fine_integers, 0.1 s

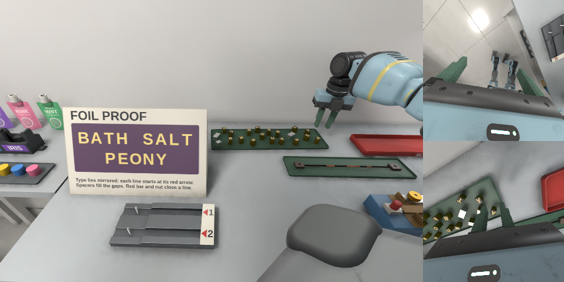R 397 -742 868, 1 1 -100, -79 -61 -1, 26. L 380 209 1106, -1 0 -100, 0 -100 0, 110. Base. Head -40 38. Camera 203 -56 1249, 60 -51 -61, -65 -76 0
39690,-74213,86801,-28122,13774,-127,2636,38011,20891,110636,-31403,-22,101,11000,0,0,0,-7010,6595

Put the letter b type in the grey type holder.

41636,-72056,86901,-25396,18347,-151,2636,38029,20902,110625,-31406,-23,104,11000,-26,-3,-1,-6990,6592
